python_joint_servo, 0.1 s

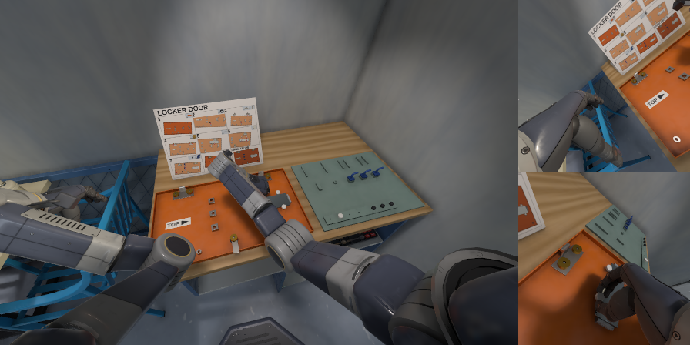R joints -24 51 -4 39 -32 -103 109, 575 -99 31, 0 0 -100, 7 -100 0, 11, tips 14 33 124, 24 60 125, 6 57 124, -10 43 56, -22 42 51. L joints -11 50 55 113 -17 -115 -53, 449 351 222, 0 0 -100, -100 0 0, 96, tips 15 12 123, 21 -106 124, 4 -106 125, -13 -107 122, -28 -104 102. Torso joints 605. Base. Camera 113 -14 666, 67 -13 -73, -19 -98 0
right.servo_j([-0.417, 0.883, -0.076, 0.688, -0.551, -1.802, 1.897])
right.gripper.move(0.011)
right.move_thumb(0.014, 0.033, 0.124)
right.move_index(0.024, 0.060, 0.125)
right.move_middle(0.006, 0.057, 0.124)
right.move_ring(-0.010, 0.043, 0.056)
right.move_little(-0.022, 0.042, 0.051)
left.servo_j([-0.200, 0.877, 0.957, 1.979, -0.293, -2.000, -0.933])
left.gripper.move(0.096)
left.move_thumb(0.015, 0.012, 0.123)
left.move_index(0.021, -0.106, 0.124)
left.move_middle(0.004, -0.106, 0.125)
left.move_ring(-0.013, -0.107, 0.122)
left.move_little(-0.028, -0.104, 0.102)
torso.move(0.605)
base.move(0.000, 0.000, 0.000)

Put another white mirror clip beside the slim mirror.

right.servo_j([-0.417, 0.883, -0.075, 0.687, -0.551, -1.801, 1.897])
right.gripper.move(0.013)
right.move_thumb(0.014, 0.031, 0.124)
right.move_index(0.024, 0.062, 0.125)
right.move_middle(0.006, 0.059, 0.124)
